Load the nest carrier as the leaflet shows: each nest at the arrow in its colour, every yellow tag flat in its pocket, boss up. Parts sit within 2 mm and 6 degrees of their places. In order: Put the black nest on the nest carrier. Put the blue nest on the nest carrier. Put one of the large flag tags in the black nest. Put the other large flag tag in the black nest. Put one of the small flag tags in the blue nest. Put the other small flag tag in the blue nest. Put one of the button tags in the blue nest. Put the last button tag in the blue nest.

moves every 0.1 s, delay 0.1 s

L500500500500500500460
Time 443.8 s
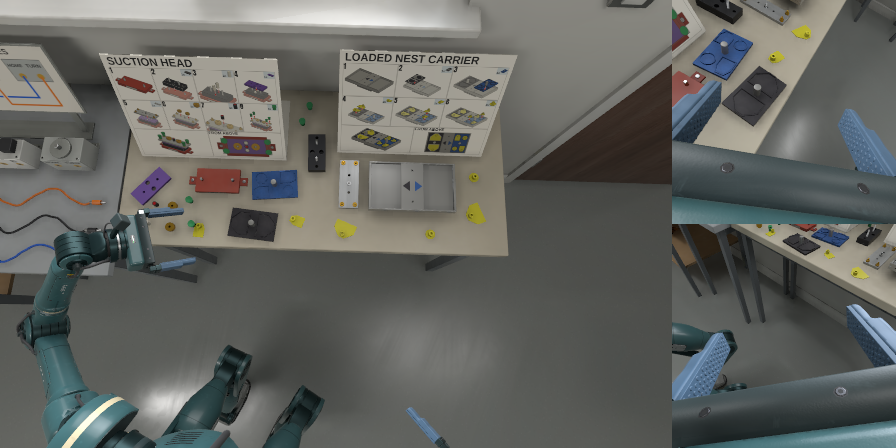C578 R528712191440543567566480572110e539697083 L418723291580555523530496405110e332741239

L503505502500502500460
L509512506500505500460
L516522511500509501460
L522531516501512501460
L526539518501515501460
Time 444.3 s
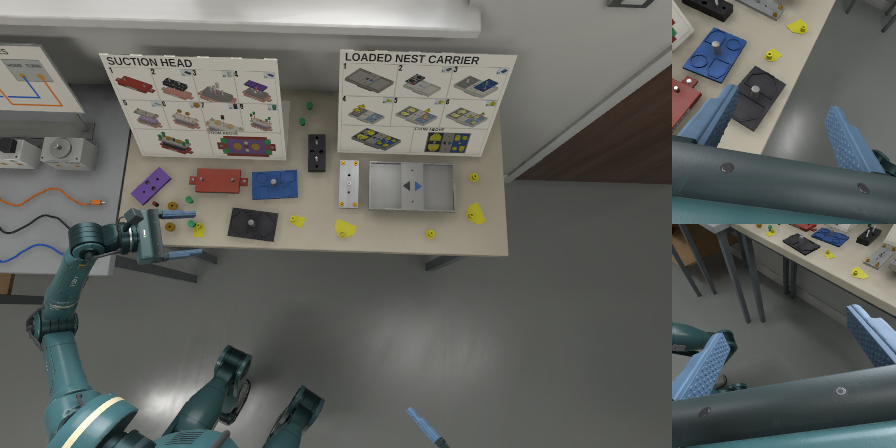C578 R528712191440543567566480572110e539697083 L423729294582556516521497402077e335743241

L529542520501517501462
L530542521502517501500
L529542520502516501500
L524536517502514501500
L518527513501511501500
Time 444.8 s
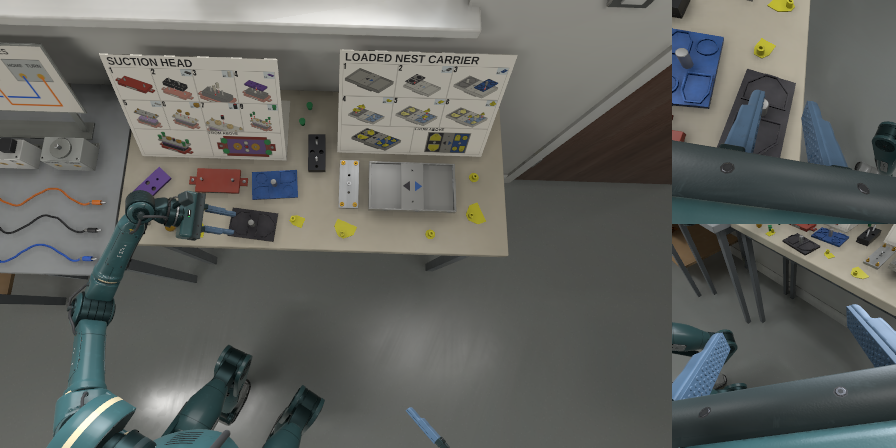C578 R528712191440543567566480572110e538697083 L438751304582556491490499400034e354748250

L512518509501507501500
L509513506501504501500
L505508504501502501500
L502503501500501500500
hold
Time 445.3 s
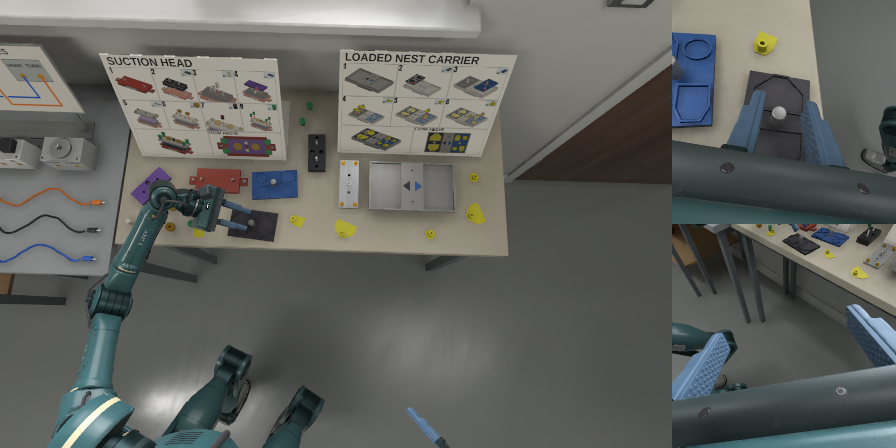C578 R528712191440543567566480572110e538697083 L444758308580557484480500402034e364748254

hold
L500501501
L504508500
L508515499
L508518499
L505515499
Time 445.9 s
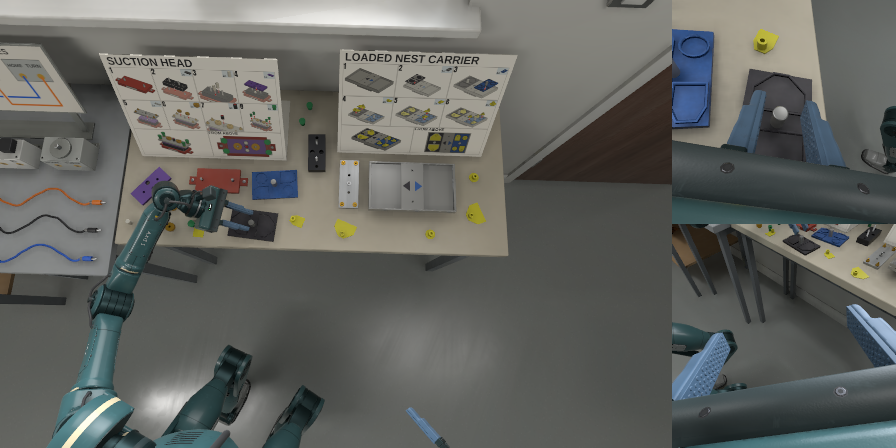C578 R528712191440543567566480572110e538697083 L445762307580557483480500402034e365749253

L502512499
L501509500
hold
L500501500
hold
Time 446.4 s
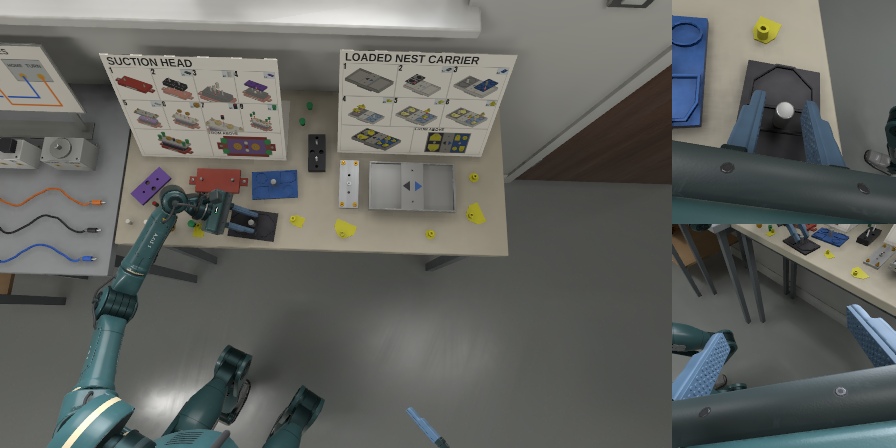C578 R528712191440543567566480572110e539697083 L447767307580557483480500402034e366750252

L500500500500500501466
hold
hold
hold
hold
hold
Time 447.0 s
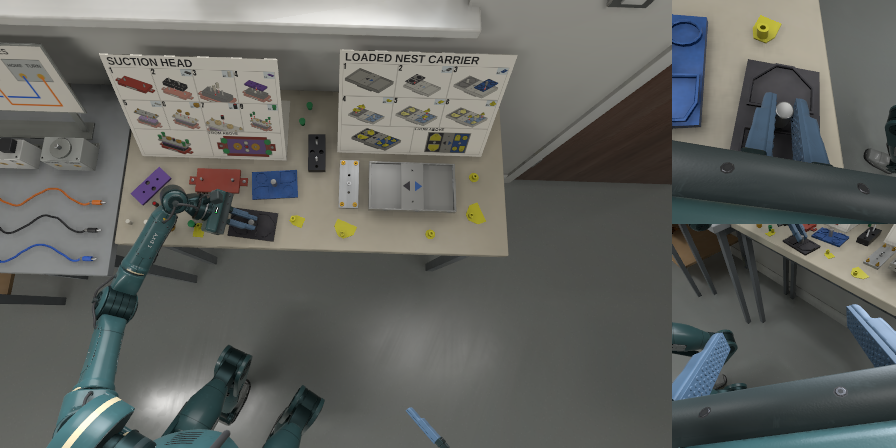C578 R528712191440543567566480572110e539697083 L447767307580558483480500402015e366750252

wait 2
L500492500
L500482501500499499500
L502470504501495499500e499495503
L503465508500490500500e499495503
L505465511500486500500
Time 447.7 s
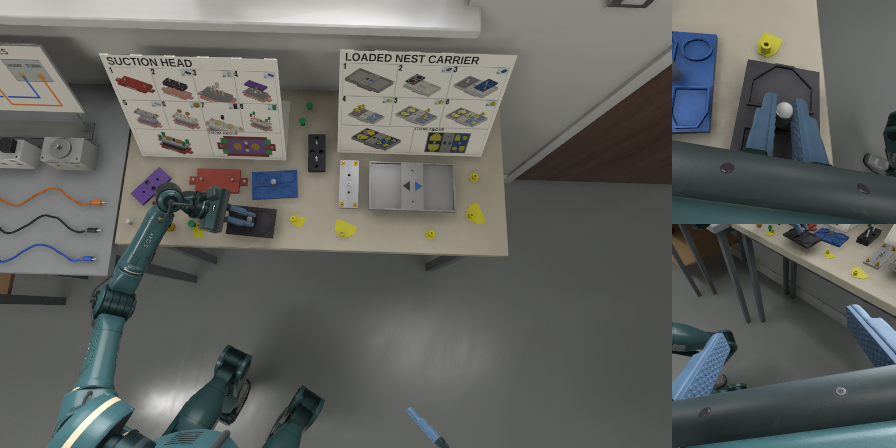C578 R528712191440543567566480572110e539697083 L447759308581558488485500401015e366749253

L505469514500484499500
L505474513500484499500
L505478512500485499500
L504483509500488499500
L503488507500492500500
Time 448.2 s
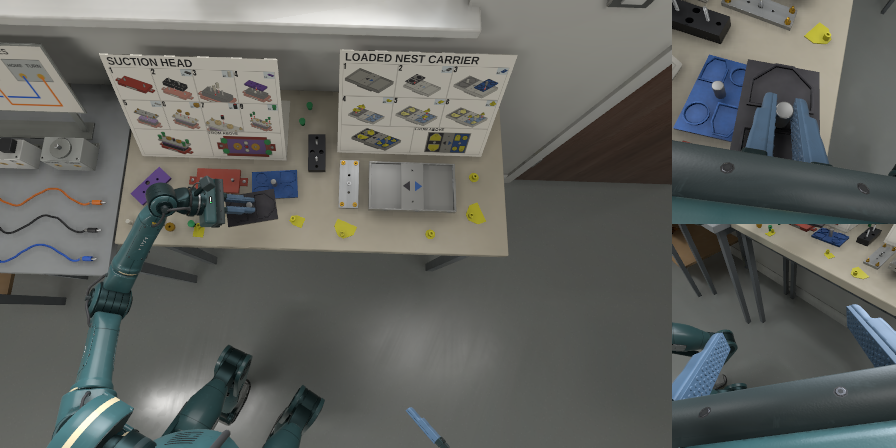C578 R528712191440543567566480572110e539698083 L450745315581557510512500401015e365746255

L502492505500494500500
L501494503501496500500
hold
L500498500
hold
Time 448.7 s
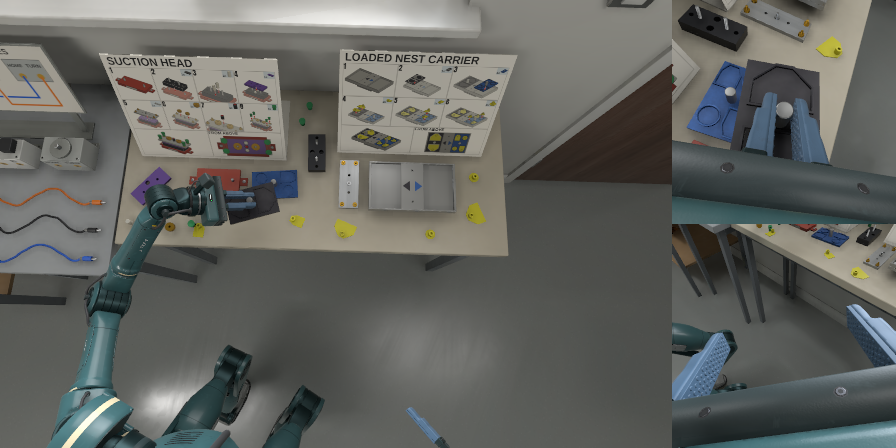C578 R528712191440543567566480572110e539698083 L451742317580558517520500402015e365745255

L500499500
hold
B500499501
B501497502
B503494504
B504492505
B505489507
B505487508
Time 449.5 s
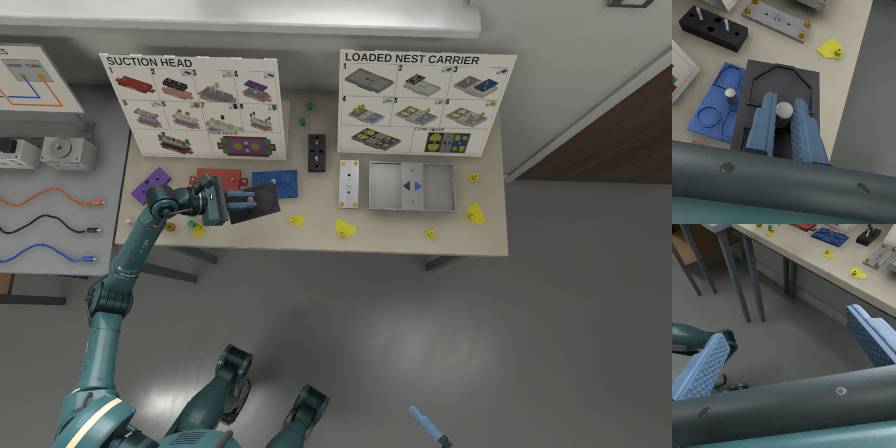C578 R530712192439543566566480573110e542697084 L451742317580558517521500402015e366745255

B506485509
B507483511
B509481513
B510479514
B510477515
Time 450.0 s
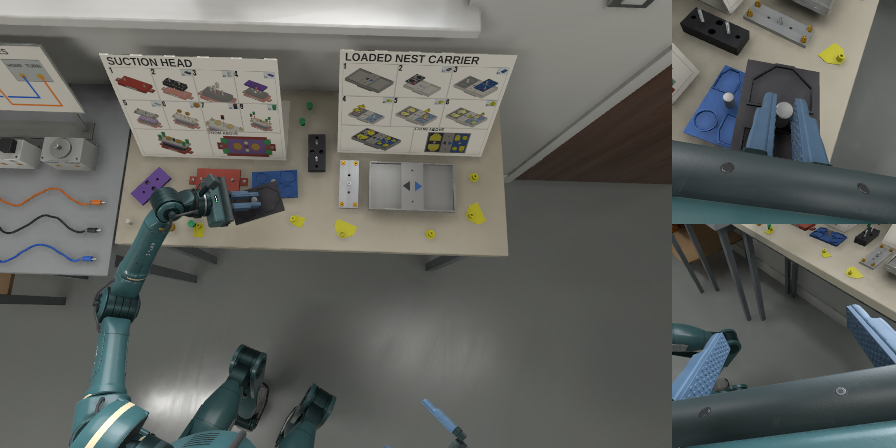C578 R537712195436543564563480575110e553698088 L454742317579557520525500403015e371745252

B511475516
B512473517
B513471519
B513469520
B514468521
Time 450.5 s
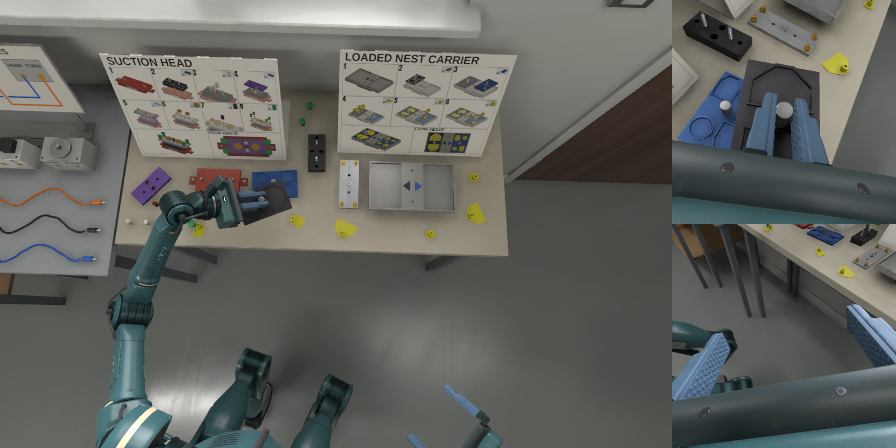C578 R549712201433543560558480579110e571698095 L459742318578558525530500405015e380745247

B515467521
B516465523
B516464523
B516463524
B517462525
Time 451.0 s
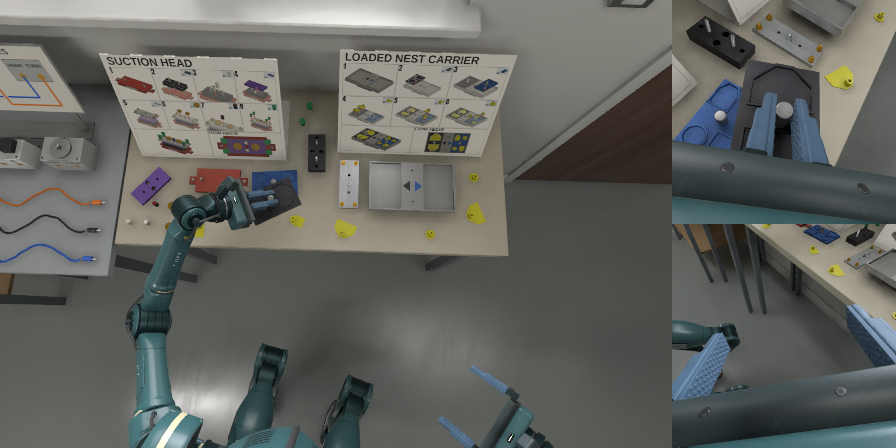C578 R564712210428543554551480584110e595698106 L465742319576558531538500408015e392745242

B518461526
B518461526
B518460526
B518459526
B518459526
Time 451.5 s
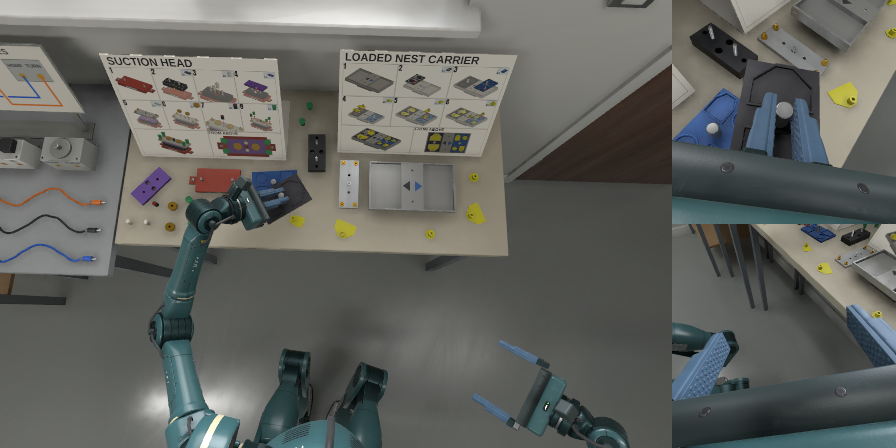C578 R580712221423543547543480588110e621698121 L471742321572557538547500412015e406745238

B519459527
B519459527
B519459527
B518459526
B518459526
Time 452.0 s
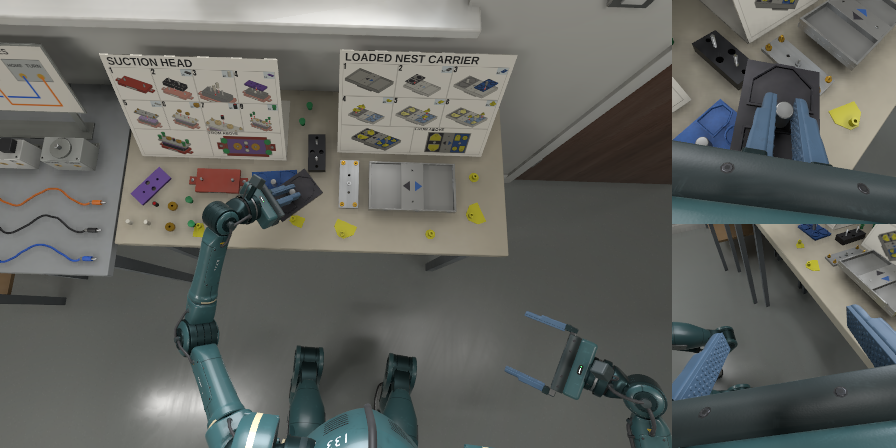C578 R597712235419543540534480592110e647698139 L478742323568558545555500417015e421745234

B518460526
B518461526
B517461526
B517462525
B516463524
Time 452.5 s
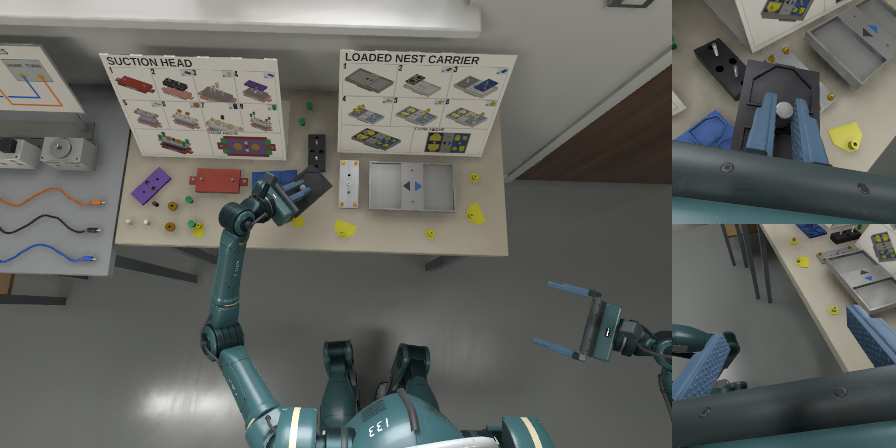C578 R611712250415543532525480595110e670698159 L484742327563558552563500422015e436745232

B516465523
B515466522
B515467521
B514468521
B514470520
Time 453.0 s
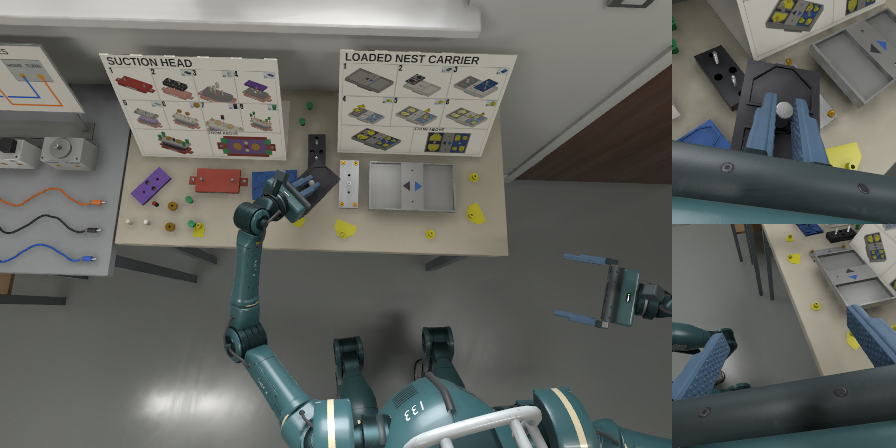C578 R622712264413543524517480597110e689698179 L490742330559558557569500428015e450745232

B513471518
B512473517
B510475516
B510478515
B509479514
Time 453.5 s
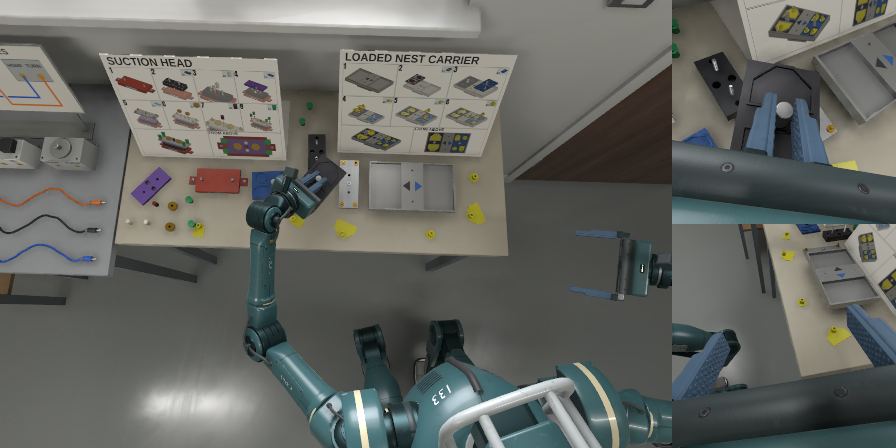C578 R630712277412543519511480597110e703698196 L494742333555558561574500433015e461745233

B508481512
B507483511
B506486509
B505488508
B504490506
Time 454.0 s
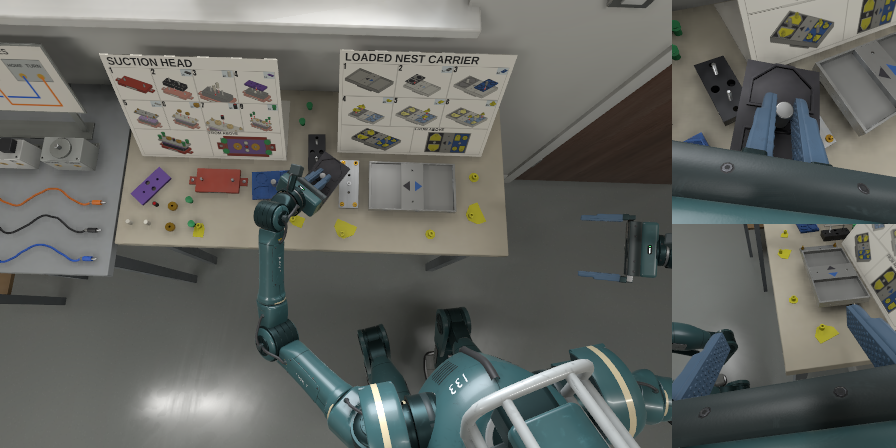C578 R635712284411543515507480598110e711698207 L496742335552558563577500436015e467745233

B504493505
B503495503
hold
hold
hold
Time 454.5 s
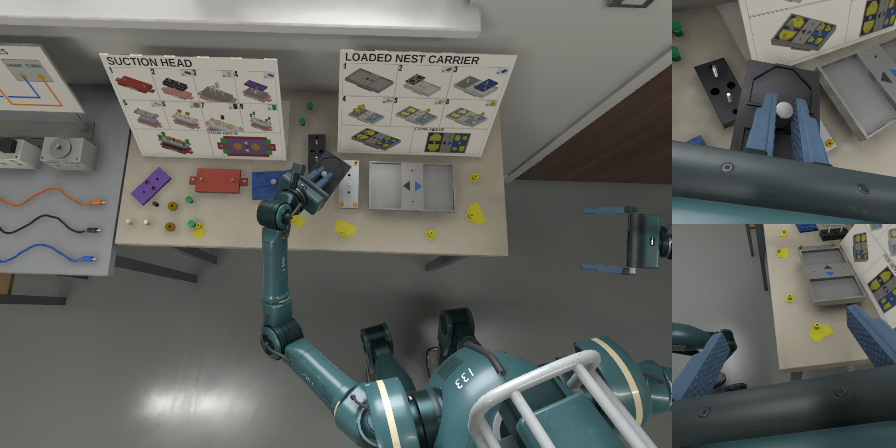C578 R637712288411543513505480598110e714698211 L497742336551558564578500437015e470745234

hold
hold
L507501500500497500500
L515503500500494501500
L525506500500491502500
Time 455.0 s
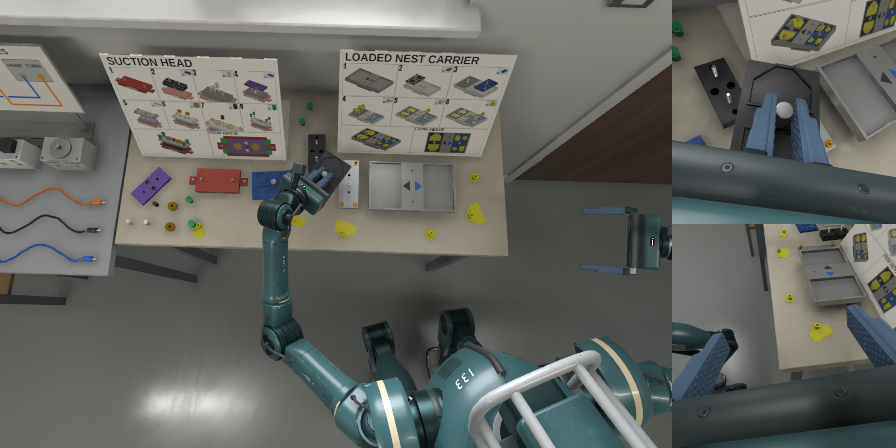C578 R637712287411543513505480598110e714698211 L498742336550558564579500438015e470745234

L531508500500488502500
L537510500500486501500
L541510500500484501500
L544510500499483502500e525516512
L544510500499483502500
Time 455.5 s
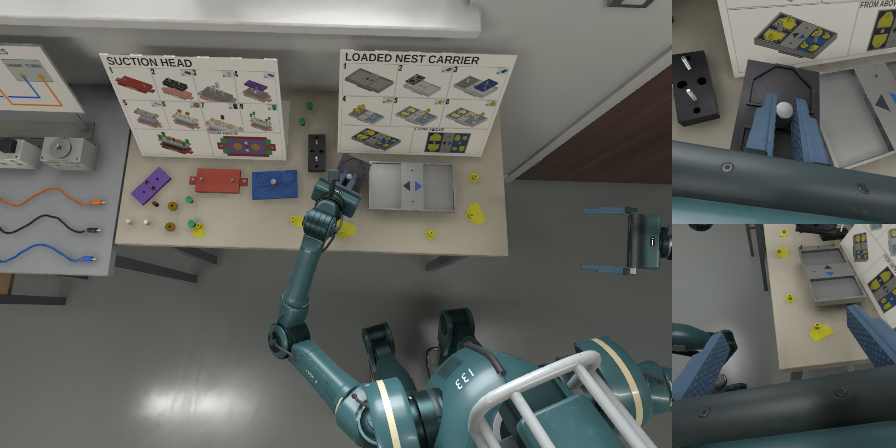C578 R637712287411543513505480598110e714698211 L515747336532559574591503458015e475751234

L540510500499485501500
L535508500500486501500
L527506500500489501500
L519504500500492501500e514500511
L512503500499495501500e505495509
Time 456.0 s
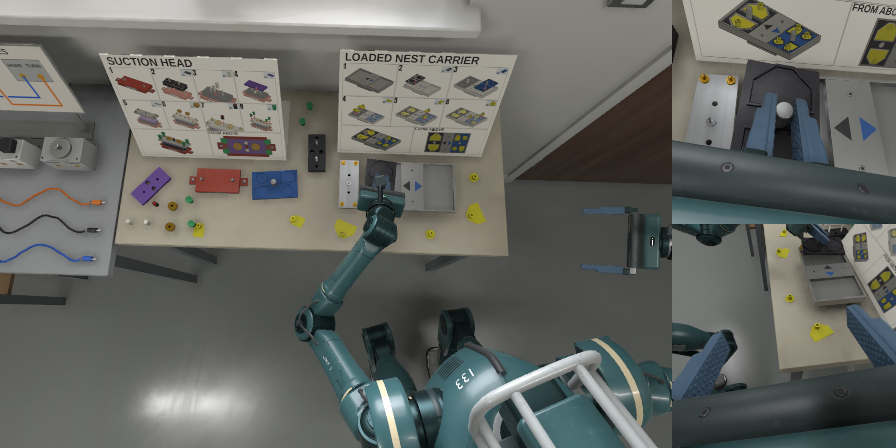C578 R637712287411543513505480598110e714697211 L534752336510561579599505484015e490757241

L509501500500496501500e502494507
L506500500500498500500
hold
hold
hold
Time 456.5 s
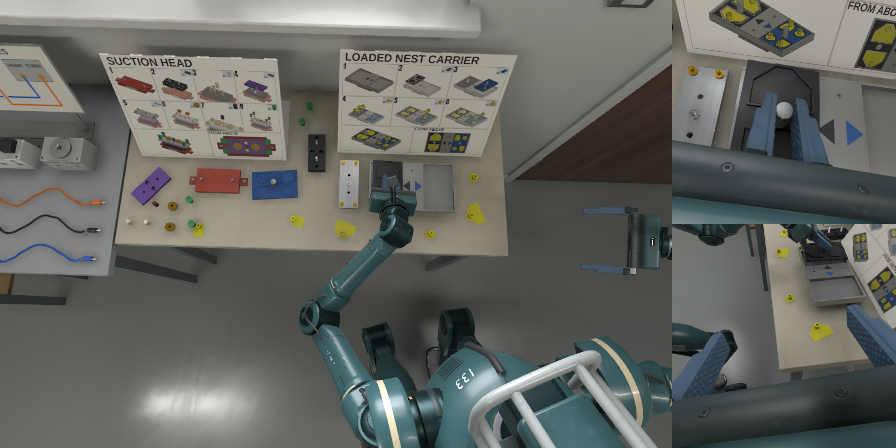C578 R637712287411543513505480598110e714697211 L539753336504562579599506490015e492756244

L498502499500499500500e496498499
L497504499e493497498
L497505499e492497498
L499505500e494497499
L501503501e497497500
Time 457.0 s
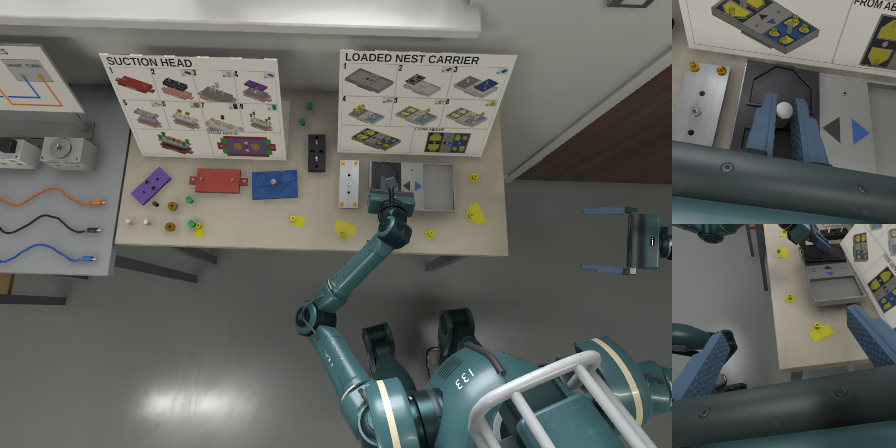C578 R637712287411543513505480598110e714697211 L538755336504562579599506491015e489755244

L503502502500500499500
L502502501501500498500
L500503500502500497500
L499504499503500496500
L499505499503500496500
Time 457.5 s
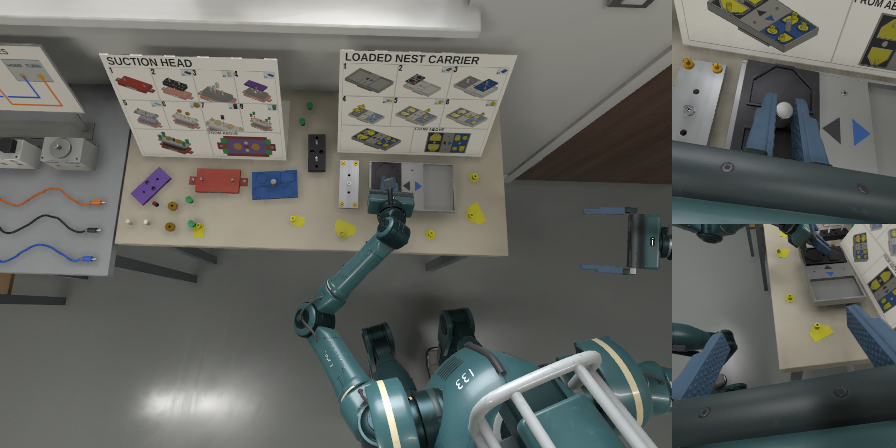C578 R637712287411543513505480598110e714697211 L538756336506560580600503491015e489755243

L499506499
L499504499
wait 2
L500501499500500500500
hold
L500501500500500500513
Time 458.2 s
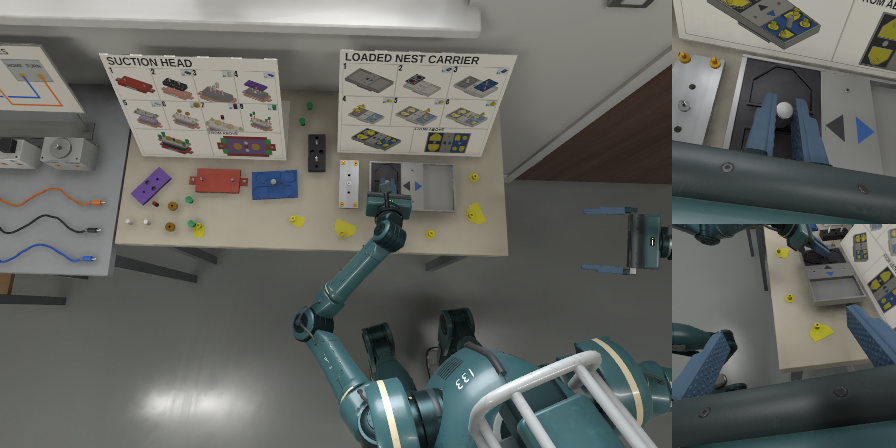C578 R637712287411543513505480598110e714697211 L538758336507558581600499491015e488757240

hold
hold
hold
hold
hold
L500491500
